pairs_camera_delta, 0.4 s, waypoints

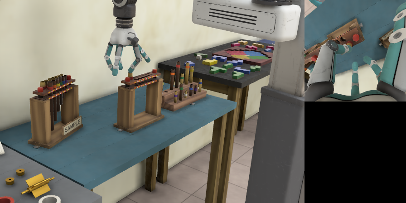R -103 -119 1461, -4 94 34, -88 -19 44, 45, tips 0 -28 144, 113 -37 129, 19 26 146, -19 26 146, -113 -36 129. Base. Camera 1223, 5 -94 -34

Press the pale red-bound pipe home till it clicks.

position x=+4 y=-28 z=-1 rotation rx=+0.4 ry=+0.7 rz=+0.9 grip=-1 thumb thumb_x=+0 thumb_y=-1 thumb_z=+3 index index_x=+0 index_y=+0 index_z=+0 middle middle_x=-3 middle_y=-4 middle_z=+0 ring ring_x=+2 ring_y=-3 ring_z=+0 little little_x=+1 little_y=+0 little_z=+1 | base forward=+0 left=+0 turn_left=+0.0
